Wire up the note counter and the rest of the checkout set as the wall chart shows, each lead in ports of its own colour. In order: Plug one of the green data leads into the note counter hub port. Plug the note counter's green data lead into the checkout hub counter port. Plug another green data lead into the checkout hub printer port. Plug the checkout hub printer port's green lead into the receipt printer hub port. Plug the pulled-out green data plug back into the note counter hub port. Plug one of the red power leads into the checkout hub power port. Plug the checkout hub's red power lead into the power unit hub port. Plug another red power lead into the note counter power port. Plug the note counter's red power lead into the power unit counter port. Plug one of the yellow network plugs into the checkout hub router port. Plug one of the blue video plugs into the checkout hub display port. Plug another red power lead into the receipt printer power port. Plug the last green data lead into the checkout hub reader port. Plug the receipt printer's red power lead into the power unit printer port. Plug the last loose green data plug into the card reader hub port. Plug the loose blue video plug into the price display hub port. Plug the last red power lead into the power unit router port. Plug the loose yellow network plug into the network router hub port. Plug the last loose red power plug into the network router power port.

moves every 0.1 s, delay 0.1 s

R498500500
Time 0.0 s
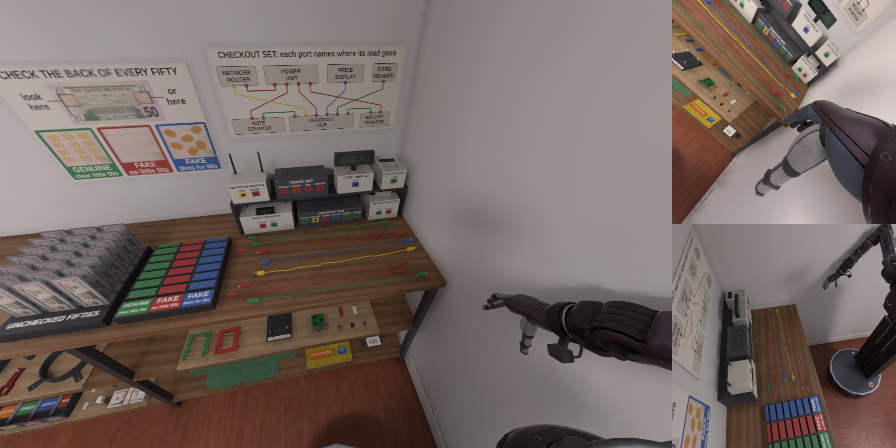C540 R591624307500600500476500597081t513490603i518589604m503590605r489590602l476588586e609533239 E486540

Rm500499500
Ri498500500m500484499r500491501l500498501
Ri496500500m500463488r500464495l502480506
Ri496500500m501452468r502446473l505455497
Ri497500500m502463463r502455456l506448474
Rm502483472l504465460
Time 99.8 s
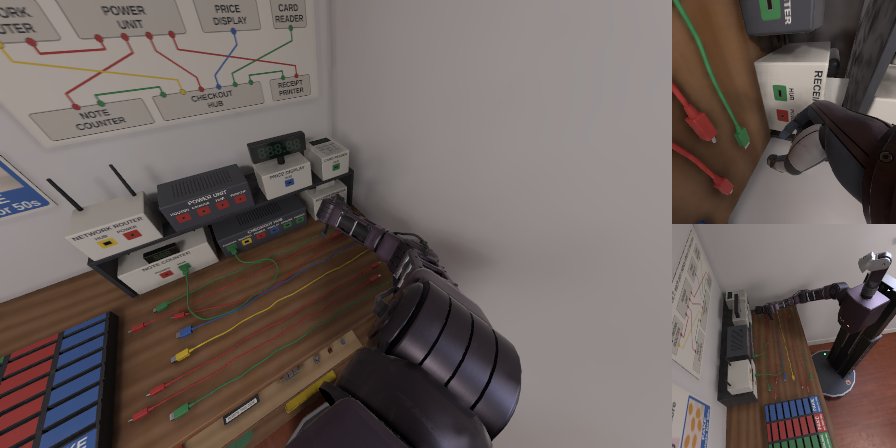C545 R506640403560571538447500585016t513520605i513560606m506536562r492534555l482532550e540603320 E448545

R497527497
R497526498500499500500
R498521498500499500500
R499516498
R500508499
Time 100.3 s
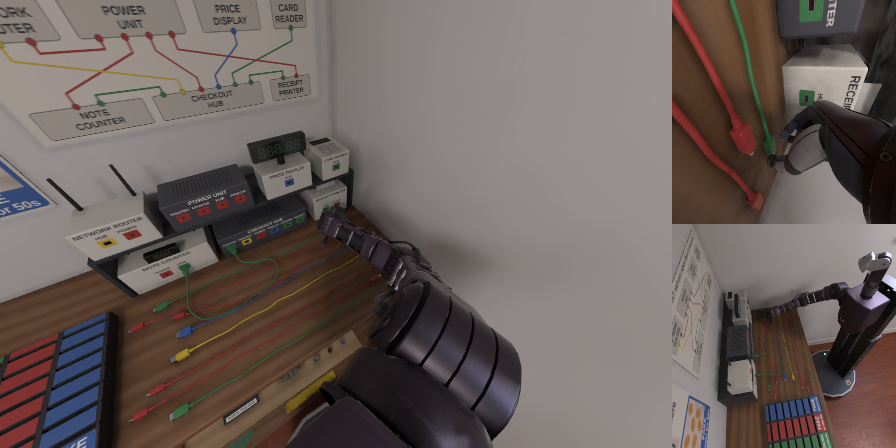C545 R505653402559571538446500584016t513520605i513560606m506536562r492534555l482532550e536607317 E448545

hold
hold
Rt500505500i500494500
hold
Ri501494500
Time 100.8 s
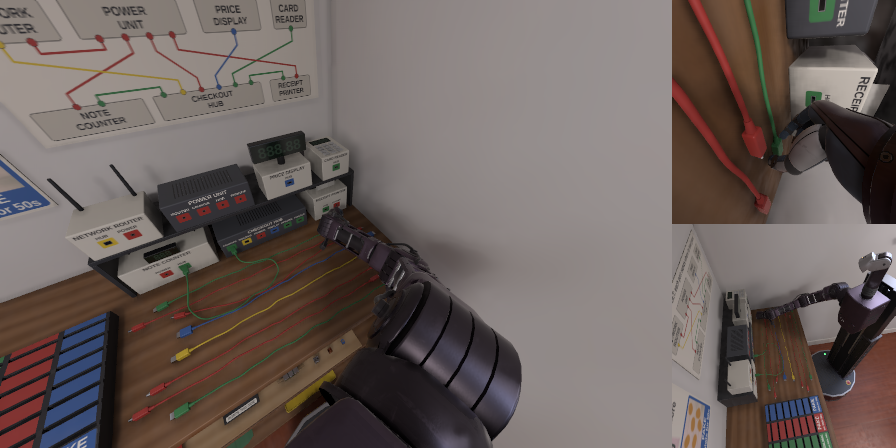C545 R505654403559571539446500584012t512522605i512557606m506536562r492534555l482532550e536607318 E448545

Rt501505500i501492500
Rt501504500i501492499
Rt500505500i501491499
Rt500505500
Rt501503499i501493498
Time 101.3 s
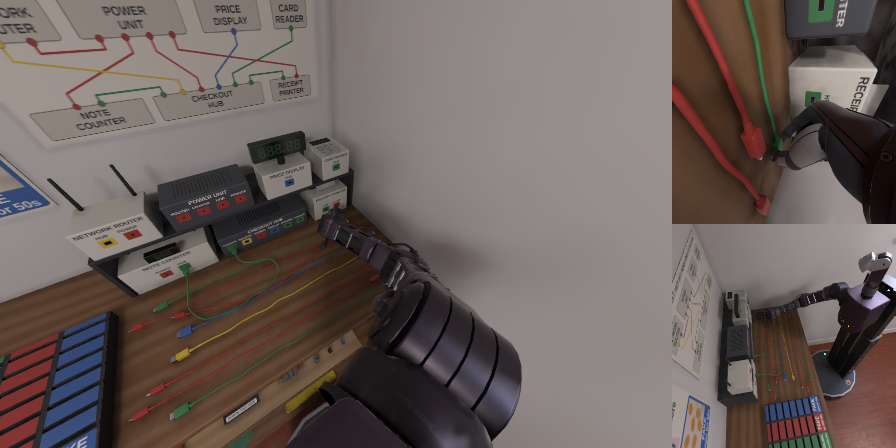C545 R505654403559571539445500584005t512527605i513553606m506536562r492534555l482532550e536607318 E448545

Rt502510496i503485495m500500499r500500499l500501498
Rt502517493i504478491m500500497r500500497l500500498
Rt502520492i504477490
Ri504477490m500500497l501500498
Rm500500497r500500498
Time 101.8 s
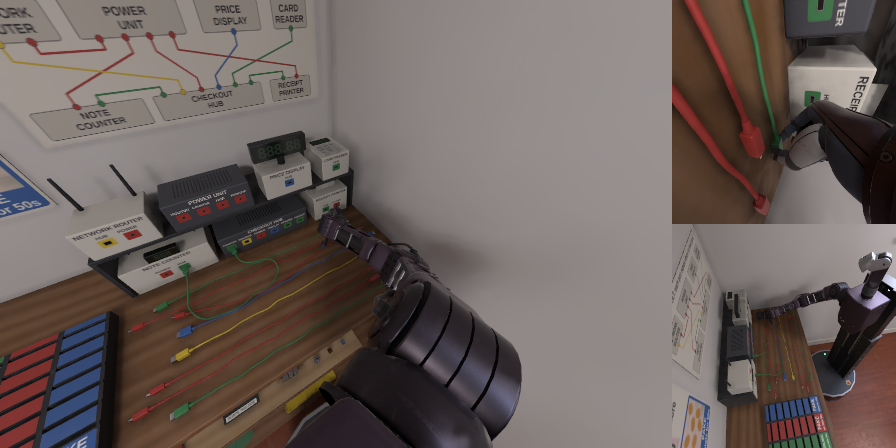C545 R505654403559571539446499584002t512529604i514552606m506536559r492534553l482533548e535607318 E448545

R500503498t503518493r500500498l501500498
Rt503519493m500500497r500500498l500500498
hold
R501500498m500500497r500500498l500500498
R501491498498498500500
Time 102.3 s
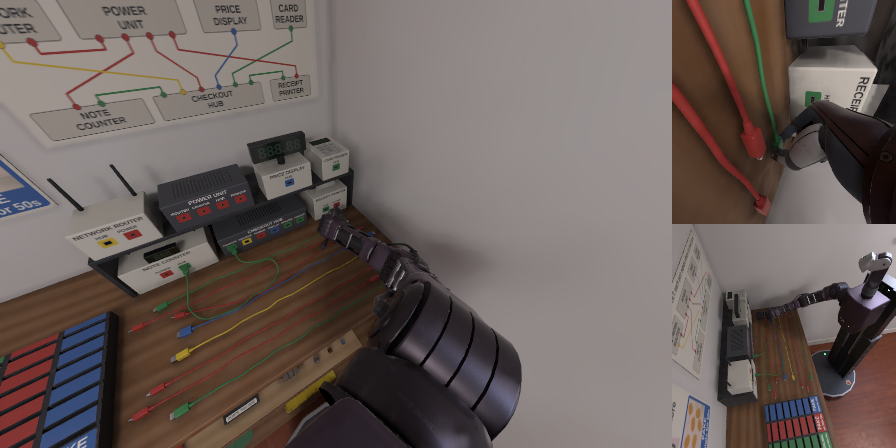C545 R505654403559571539446500584003t512529604i513551606m506536555r492534550l482533545e536607318 E448545

R501481499497494499500
R500474499495489499500t502516494i503481492m500501499r500501498l500501499
R500474498492485498500t501510497i502487496
R499475497491483498500t501509497i502488496l500501499
R498476497491482498500t502512496i503486495r499501499l500501499
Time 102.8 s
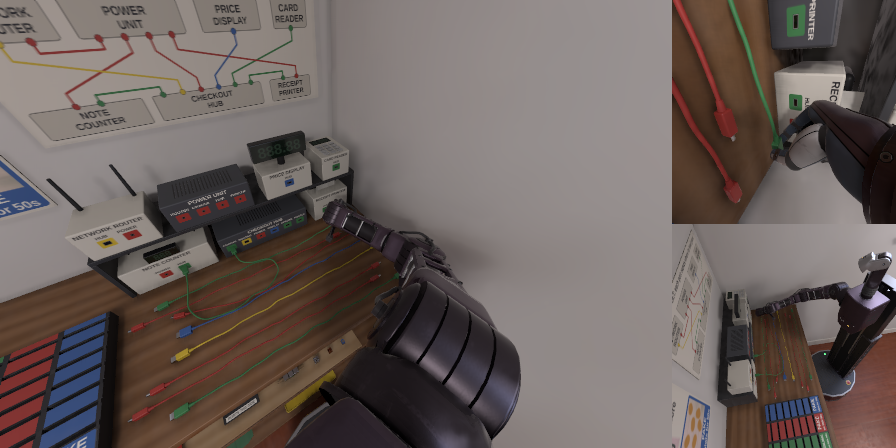C545 R505643402553573543430509570004t512528604i513551606m506537553r492535548l482534544e545598321 E448545

R496476496491482499500t502514495i503484494
R495476494491482499500t502516494i503482493
R492479492491482498500t502518493i503480492l500501500
R489483490491482498500t502520492i503478491r500501500
R485489488491483498500
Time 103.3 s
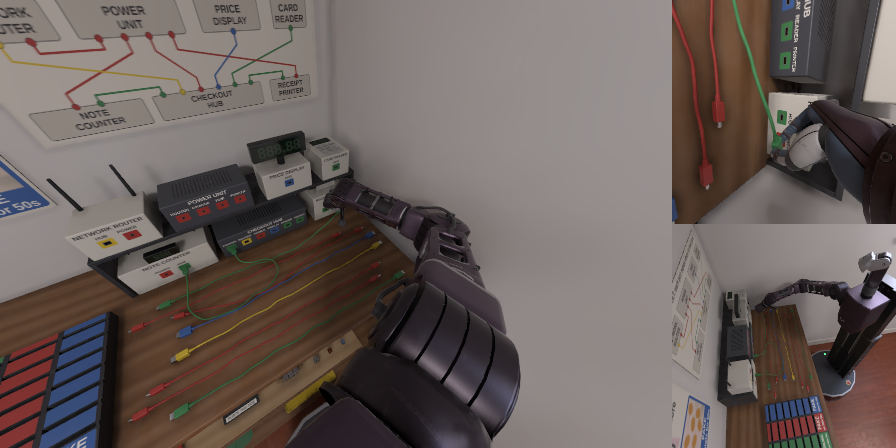C545 R501632399541579546412521542003t513528604i513551606m506537553r491536547l482535543e552585326 E448545

R483494486491483498500
R482498485491482498500t502517494i501481492
R482499485491482499500t504518493i500479491
R482500485491482499500t505519492i501478490
R482500485492482499500t506520492
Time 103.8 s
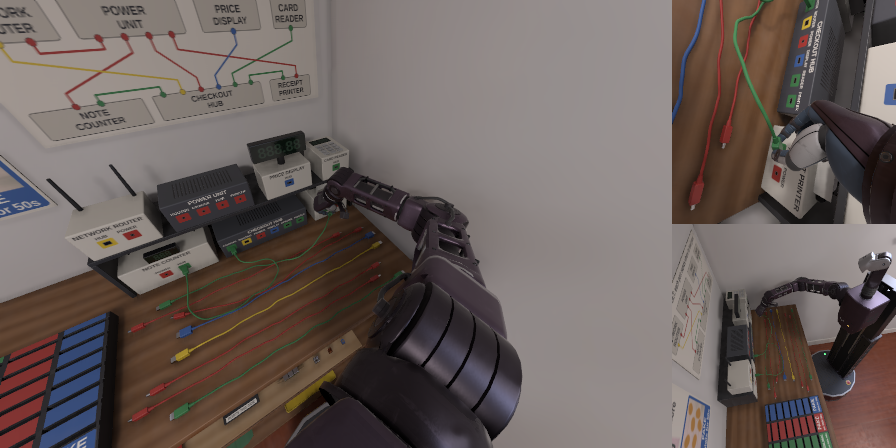C545 R491631392529585544404528508003t511528604i517550606m506537553r491536547l482535543e549583328 E448545

R482500485497483502500t506518493i500480491
R483500484502484507500t505516495i500482493
R484501484505485510500t505518494i503481492
R484503486507485511500t501517494i503483493
R483508491507485511500t500511497i500489496m500501499r500500499
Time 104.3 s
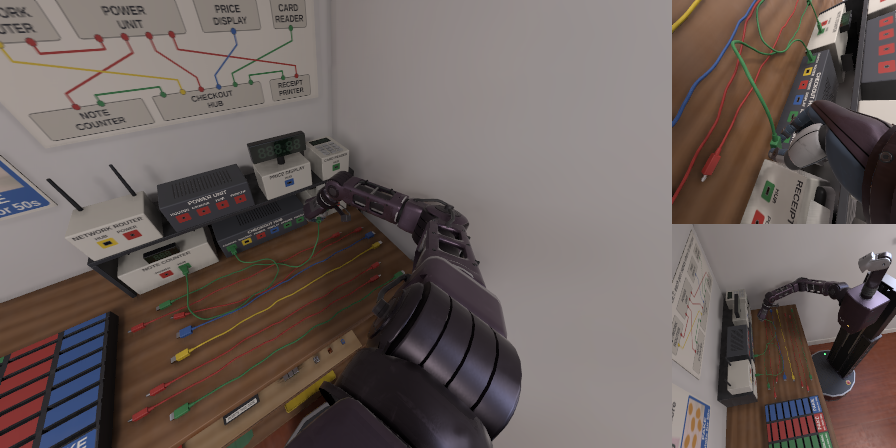C545 R482632385505585553404518480003t514528604i520550606m506537553r491536547l482535543e552584326 E448545

R483512496507485511500t502509497i495489495
R485515501507485511500i500489496
R488516505507485511500i501490497
R491518509507485510500t501511497
R492518511507485510500
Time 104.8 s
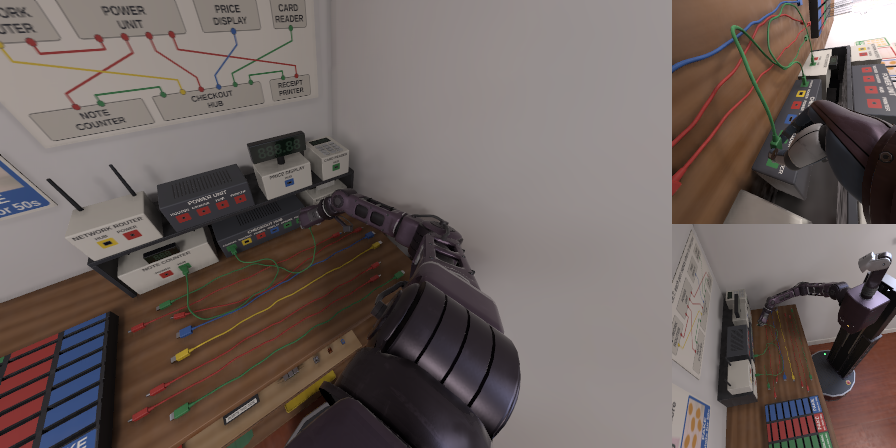C545 R474640387474576559410503456005t515527604i513551606m506538552r491536547l482535543e547594323 E448545

R492517511506490507500
R492515509503495503500
R495509505t499510497
hold
Ri502489497
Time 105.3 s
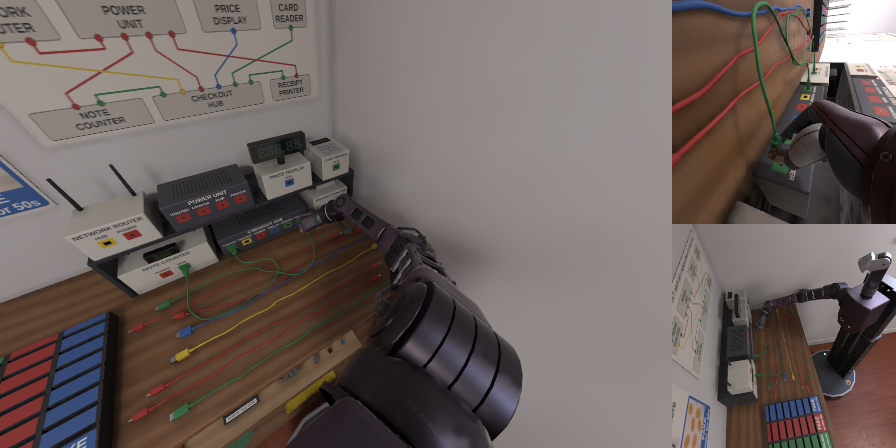C545 R471646391463571559415500447005t515527604i513551606m506538552r491536547l482535543e538600323 E448545

hold
hold
hold
R499497502500497499500
R498495505500494498500
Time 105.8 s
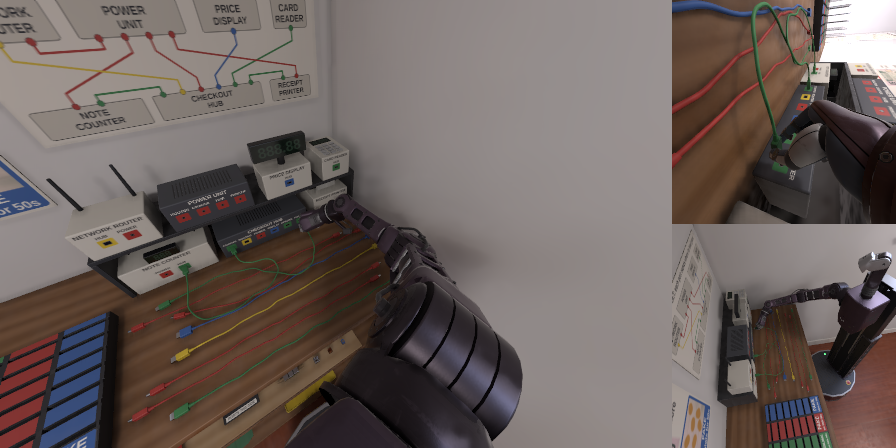C545 R471646391462571559416500446005t514527604i513551606m506538552r491536547l482535543e537600323 E448545

R497496506
R496498505
R496499503
R497499503
R498499502501499500500
